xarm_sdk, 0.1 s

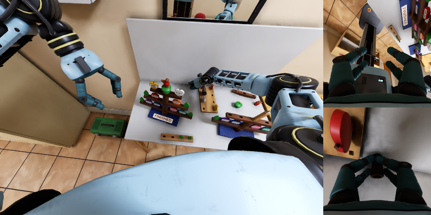R 582 -383 43, 45 1 -89, -2 100 0, 0, tips 19 -12 127, 19 4 125, -19 21 130, -19 -21 130. L 343 97 390, -37 -20 -91, 48 -88 0, 43, tips 19 29 131, 19 -30 131, -19 -30 131, -19 29 131. Base. Head -14 60. Camera 119 -17 661, 48 -12 -87, -24 -97 0
right.set_servo_cartesian([581.8, -382.7, 42.8, -180.0, 26.9, -178.9])
right.set_gripper_position(0)
right.move_thumb(18.6, -11.6, 127.3)
right.move_index(18.6, 4.1, 124.6)
right.move_middle(-18.6, 20.7, 130.3)
right.move_ring(-18.6, -21.4, 130.2)
left.set_servo_cartesian([342.9, 96.8, 390.0, -179.9, 25.1, 28.9])
left.set_gripper_position(325)
left.move_thumb(18.6, 29.3, 131.0)
left.move_index(18.6, -29.6, 131.2)
left.move_middle(-18.6, -29.7, 131.0)
left.move_ring(-18.6, 29.1, 130.7)
base.move(0.0, 0.0, 0.0)
head.move(-13.9, 60.1)

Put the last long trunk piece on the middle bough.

right.set_servo_cartesian([582.2, -382.2, 50.8, -180.0, 26.9, -178.9])
right.set_gripper_position(196)
right.move_thumb(18.6, -21.3, 131.0)
right.move_index(18.6, 20.9, 131.0)
right.move_middle(-18.6, 21.1, 131.0)
right.move_ring(-18.6, -21.4, 132.1)
left.set_servo_cartesian([342.9, 96.7, 389.9, -179.9, 25.1, 28.9])
left.set_gripper_position(326)
left.move_index(18.6, -29.7, 131.1)
left.move_middle(-18.6, -29.2, 131.4)
left.move_ring(-18.6, 28.8, 130.7)
